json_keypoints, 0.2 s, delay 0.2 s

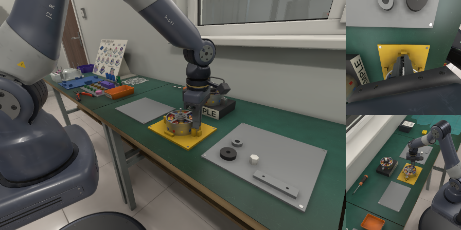R 490 -64 51, -2 1 -100, -85 -52 1, 8. Base. Camera 174 -464 343, 44 78 -45, 85 -52 -6
{"arm": {"points": [491.8, -65.2, 170.6, 501.6, -57.1, 50.5, 478.1, -71.6, 50.7]}, "base": [0.0, 0.0, 0.000]}

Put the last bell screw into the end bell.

{"arm": {"points": [488.4, -67.1, 170.1, 505.9, -66.0, 49.9, 468.3, -64.5, 50.3]}}
